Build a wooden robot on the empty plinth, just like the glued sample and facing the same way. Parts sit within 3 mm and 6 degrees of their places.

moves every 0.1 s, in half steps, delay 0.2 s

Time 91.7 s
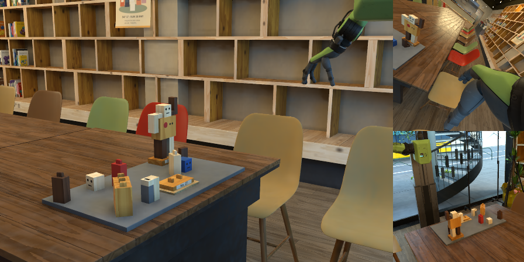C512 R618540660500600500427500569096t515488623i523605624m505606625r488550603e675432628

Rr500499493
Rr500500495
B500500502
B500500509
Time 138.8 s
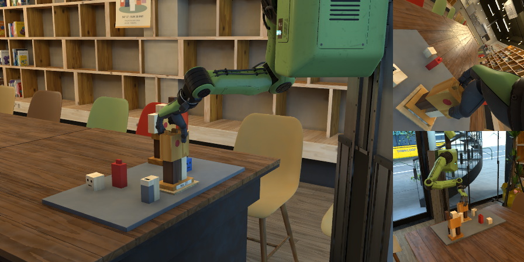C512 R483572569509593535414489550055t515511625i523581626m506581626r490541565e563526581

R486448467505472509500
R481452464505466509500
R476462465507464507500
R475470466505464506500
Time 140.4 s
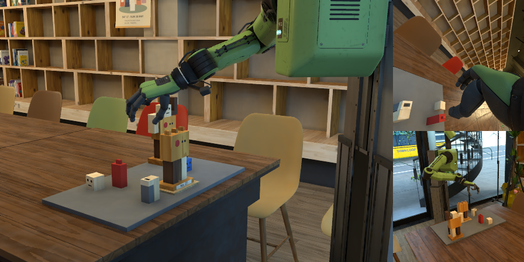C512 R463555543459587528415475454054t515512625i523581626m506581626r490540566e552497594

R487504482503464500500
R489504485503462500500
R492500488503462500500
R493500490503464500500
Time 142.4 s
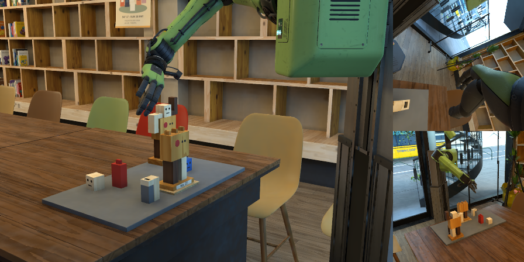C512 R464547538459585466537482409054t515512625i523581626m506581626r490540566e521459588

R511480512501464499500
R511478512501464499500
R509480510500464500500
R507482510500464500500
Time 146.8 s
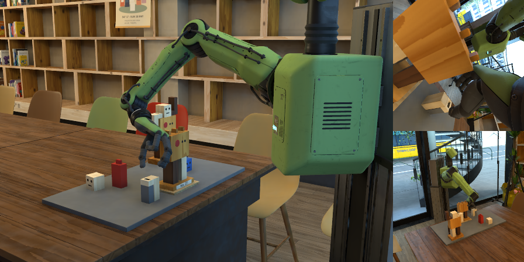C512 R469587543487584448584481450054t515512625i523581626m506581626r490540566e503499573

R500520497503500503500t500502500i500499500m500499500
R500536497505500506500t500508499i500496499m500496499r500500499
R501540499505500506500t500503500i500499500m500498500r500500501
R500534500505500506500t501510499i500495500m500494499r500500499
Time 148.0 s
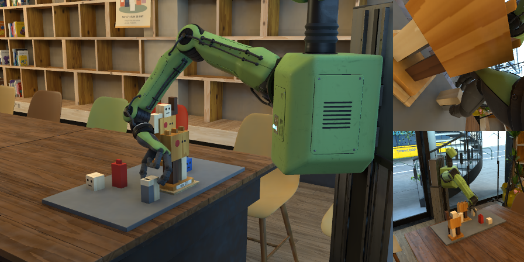C512 R469599542482587453585490449048t515515624i523579626m506579625r490540566e499503572

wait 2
Rt500505500i500495500m500495500
hold
Rt500505500i500495500
Rt500504500i500494500m500495500
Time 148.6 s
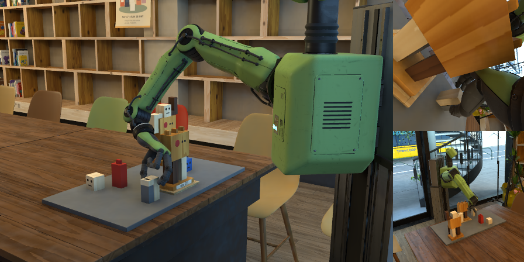C512 R469599543482586453585490449044t515517624i523576626m506576625r490540566e499503572

Rt500503500i500494500
Rt500503500i500494500m500495500
Rt500503500i500494500m500495500
Rt500504500i500494500m500495500
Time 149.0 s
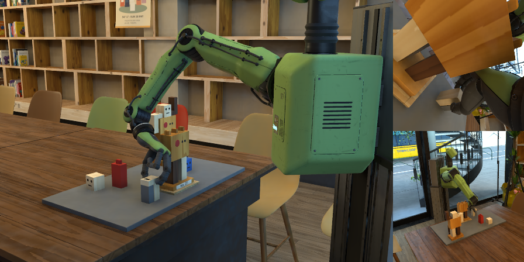C512 R469599543482586453585490449032t515522624i523568626m506570625r490540566e499503572

Rt500504500i500496500m500495500
Rt500501500m500499500
Rt500507498i499495498m500498498r500500498
Rt501513497i499493498m500495498r500500497
Rt501515497i499492498m500494498
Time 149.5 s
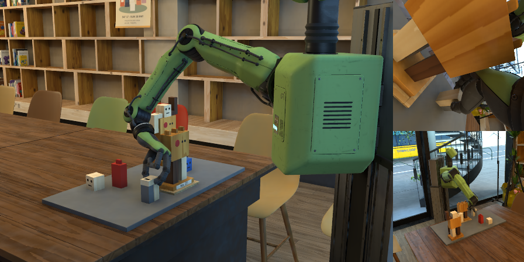C512 R469599542482586453585490449027t515524625i524566626m506566626r490540566e499503572

Rt501514497i499491498m500493498r500500497
Rr500500497
hold
Rr500500497
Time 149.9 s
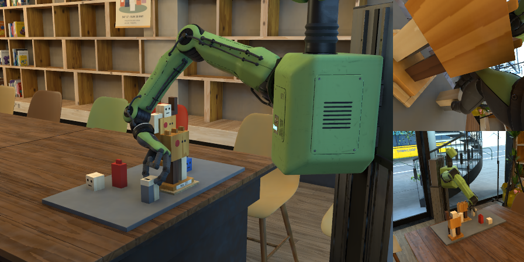C512 R469599543482586453585490449025t515525624i524565626m506566625r490540562e499503572

R500498500
R500492500
R500482500r500501497e500484500
R500472500e500474500
R500464500e500466500
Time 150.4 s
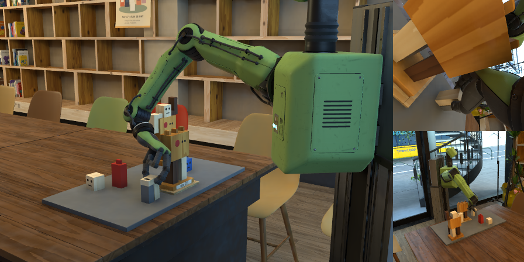C512 R469598542482586453585490449025t516525624i524565626m506566625r490540559e499502572

R499456501r500501499e500458500
R500450500e500456500
R501444499e503452500
R501446499e503454500
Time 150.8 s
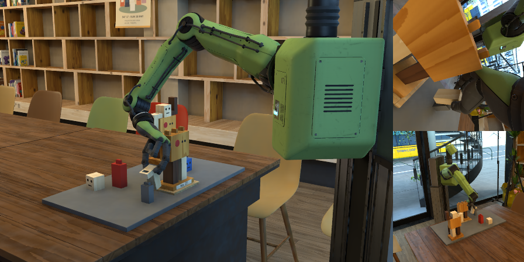C512 R469590543482586453585490449025t515525624i524565626m506566625r490542556e499495572

R503452500e500456500
R503454500e500458500
R501456501e500458500
R503456500e500458500
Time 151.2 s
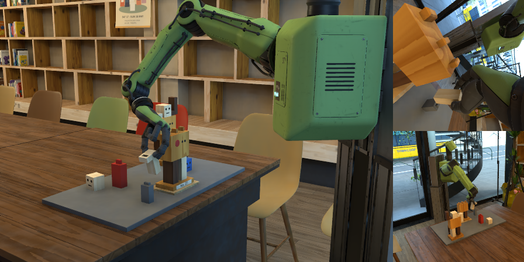C512 R469577542482586453585490449025t515525624i524565626m506566625r490542556e500482572

R503452500e500456500
R503452500e500456500
R501454501e500456500
R503456500e500458500
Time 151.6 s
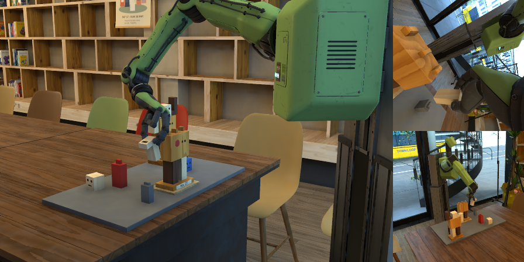C512 R469567542482586453585490449025t515525624i524565626m506566625r490542556e500472572

R503454500e500456500
R503454500e500456500
R503456500e499458499
R503456500e500456500
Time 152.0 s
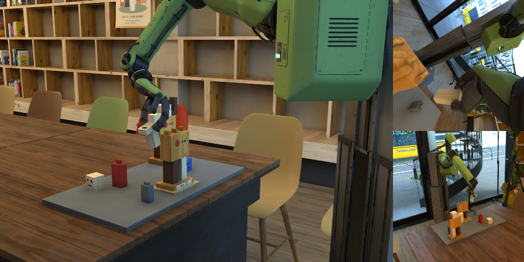C512 R469557542482586453585490449025t515525624i524565626m506566625r490542556e500462572

R503454500e500456500
R500454500t502514496i499491497r500501500e500456500
R500454500e500456500
R503452500e500456500
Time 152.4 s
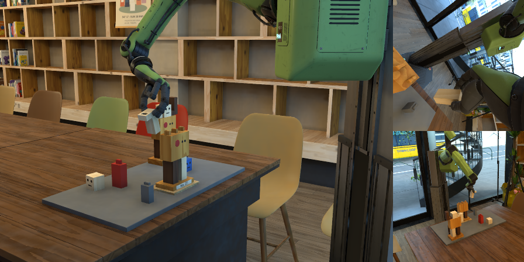C512 R469547542482586453585490449025t515525624i524565626m506566625r490542556e500452572

R503452500e500456500
R503458500e499458499
R503466500e496460498
R501474499e497470500
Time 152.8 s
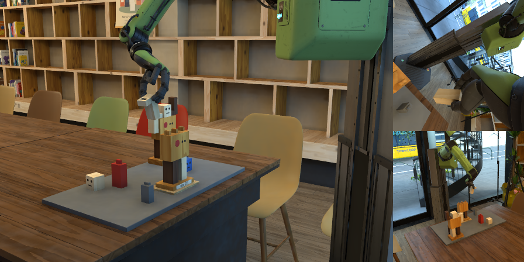C512 R469539542482586453585490449025t515524624i524564626m506565625r490543556e500444572

R500482500e499482499
hold
hold
hold
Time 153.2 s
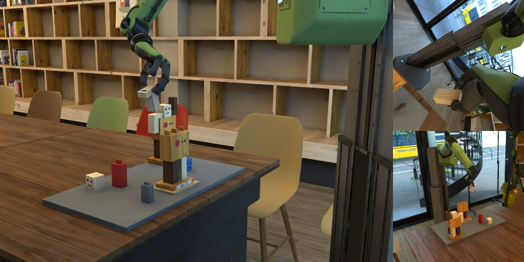C512 R469534543482586453585490449025t515524624i524564626m506565625r490543556e499437572

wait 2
B500500503
B500500515
B500500532
R499498496 B500500548
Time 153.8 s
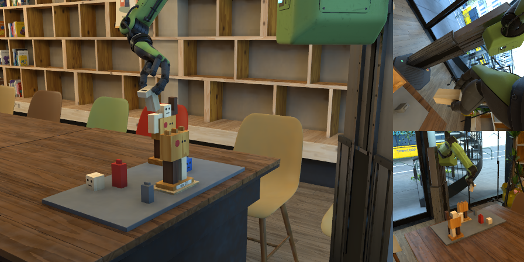C512 R469534542482586453585490449025t515524624i524564626m506565625r490543556e499438571

R497498494 B500500559
B500500564
B500500563
B500500557
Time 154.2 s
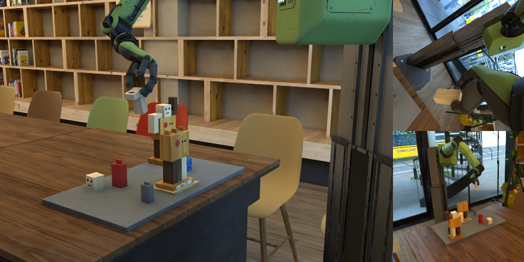C512 R459534524489586451592490463025t515524624i524564626m506565625r490543556e482437556

B500500545
B500500530
hold
R501500504
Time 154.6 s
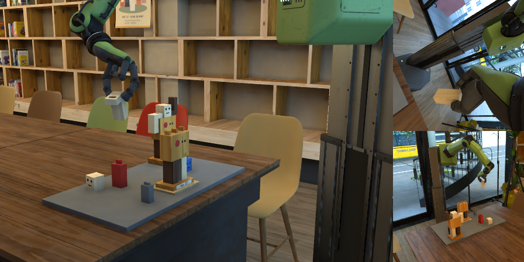C512 R452534505497587450597490478025t515524624i524564626m506565625r490543556e471437541

R501500504
hold
hold
hold
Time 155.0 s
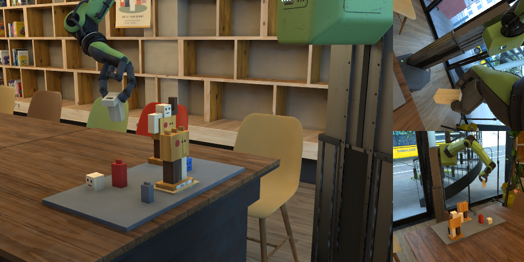C512 R452534504498586450597490479025t515524624i524564626m506565625r490543556e471437541

R501504501500506500500
R501510504501514501500
R500516506503520503500
R500522506503526503500
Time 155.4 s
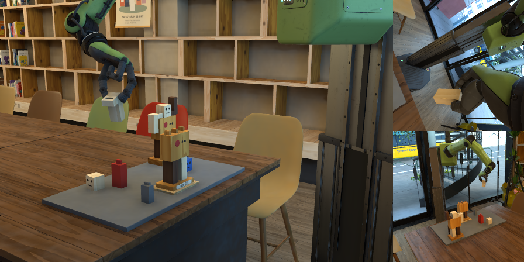C512 R452534504497587450597490477025t515524624i524564626m506565625r490543556e471438542

R500526506503532503500
R500528506501534504500
R498530507501536504500
R497532505503536503500
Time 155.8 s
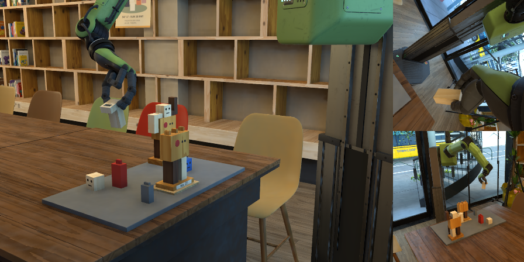C512 R451539506485587453591493459025t515524624i524564626m506565625r490543556e475440550

R497530505503536503500
R496530504503536503500
R496530504503536503500
R497528505503536503500
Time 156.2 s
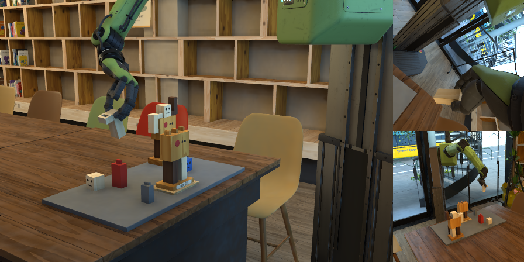C512 R450547508469587462574497433025t515524624i524564626m506565625r490543556e483447561

R497528505503536503500
R498526507503536503500
R498524507503536503500
R498524507503536503500
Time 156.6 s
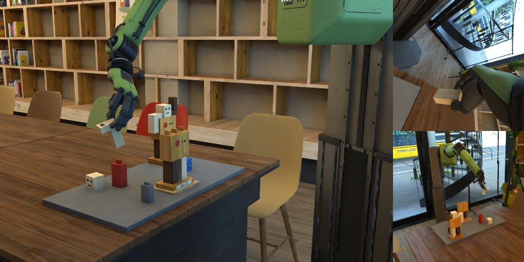C512 R449552509460587473555500417025t515524624i524564626m506565625r490543556e487451566

R500522508503536503500
R501520510503536503500
R501518510503536503500
R502516511503536503500
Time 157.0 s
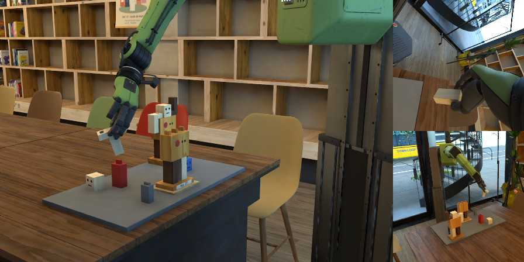C512 R448558512452587487530502405025t515524624i524564626m506565625r490543556e494457572

R504514513503536503500
R504512513503536503500
R505512514503536503500
R506510516503536503500t503515497m499495499
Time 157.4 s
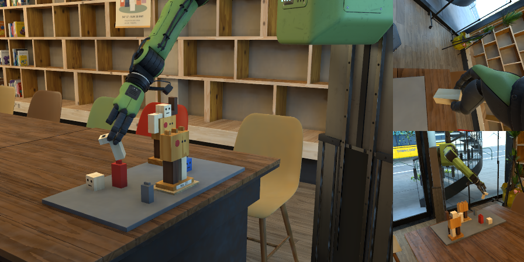C512 R448561515449586503503505400025t515524624i524564626m506565625r490543556e501464577

R506508516501536501500
R506506519501536501500
R507504520504536502500
R509502519504536502500
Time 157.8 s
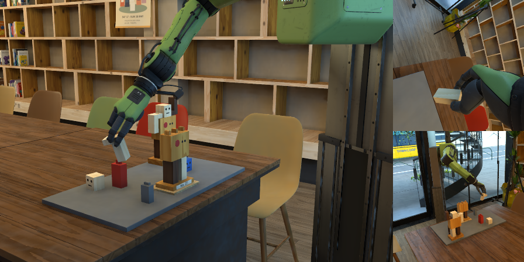C512 R450563520451585518475506403025t516524624i524565626m506565625r490543556e509471580

R510502520503536500500
R509500522503536500500
R510498523503536503500t500515496
R510496523504538502500
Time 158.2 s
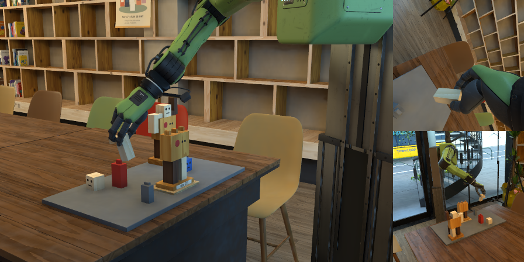C512 R452564526458584534446508416025t517525624i524565626m506565625r490543556e516479581

R513496523503536500500
R511496525503536500500
R511494525504536502500
R514492525504536502500
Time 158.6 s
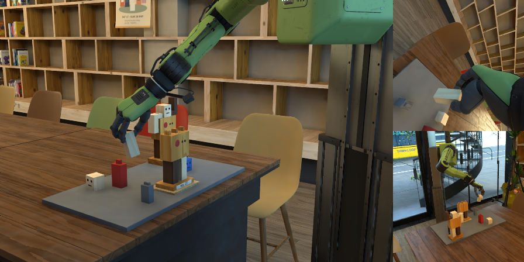C512 R454564531468583545427508432025t516525624i524565626m506565625r490543556e521485581

R516492526503536503500
R516492526503538503500
R514492528503536503500
R516492526504536502500
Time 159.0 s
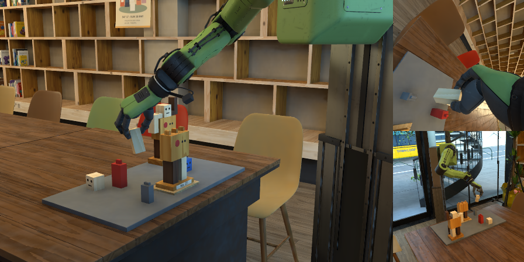C512 R458562538482582555410509458025t516525624i524565626m506565625r490543556e526493580

R516490526504536502500
R517490525503536503500
R518490527504536504500
R518490527505536503500
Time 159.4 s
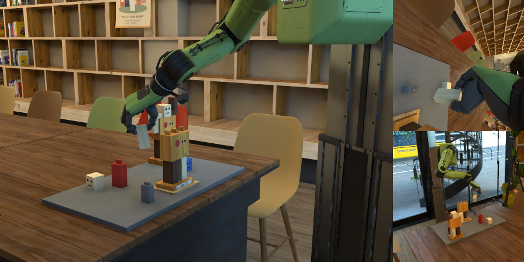C512 R462561543495581559402508482025t516525624i524565626m506565625r490543556e528497578

R518490527505536503500
R520490525505536503500
R519490524505536503500
R520490522505534503500
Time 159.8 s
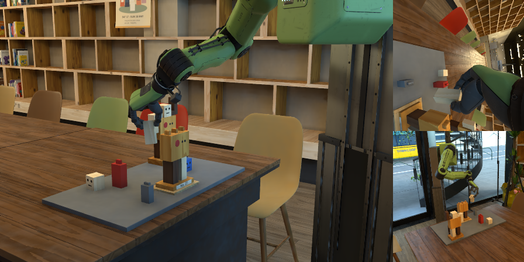C512 R467558549512579560401505513025t516525624i524565626m506565625r490543556e529503576

R517490519505530503500
R515492516505526503500
R511494512504520502500
R509496508504514502500
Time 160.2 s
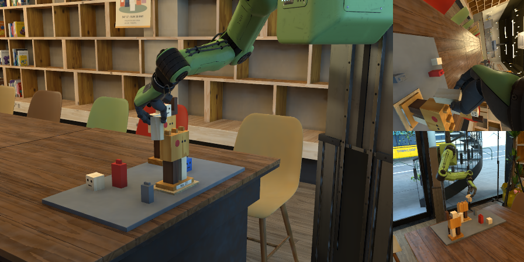C512 R471557553523577559406502534025t516525624i524565626m506565625r490543556e529506574

R508496506504512502500
R505498506501510501500
R503498503501504501500
hold
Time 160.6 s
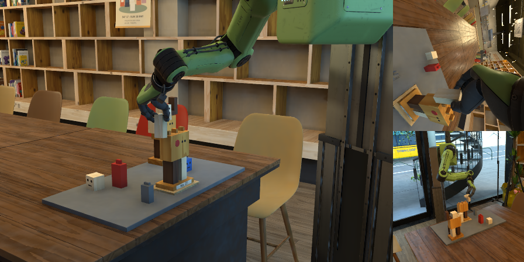C512 R474556556530576557412500547025t516525624i524565626m506565625r490543556e529508572

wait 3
R499500499
Rt500515497m501495498
R499500499
hold
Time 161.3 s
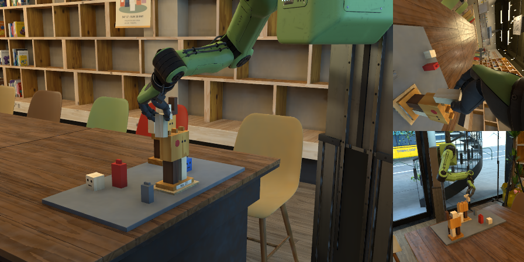C512 R474555556530576557412499548025t516525624i524565626m506565625r490543556e529508573

hold
hold
R500510500e499514499
R500526500e499530499
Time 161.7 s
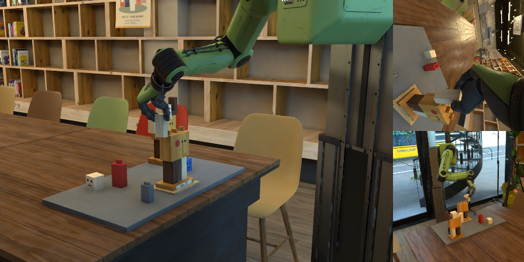C512 R474555556530576557412499548025t515525625i524564626m507566625r490543556e529508572

R501538499e499542499
R500540497e499542499
R499532499e500534497
R499514499
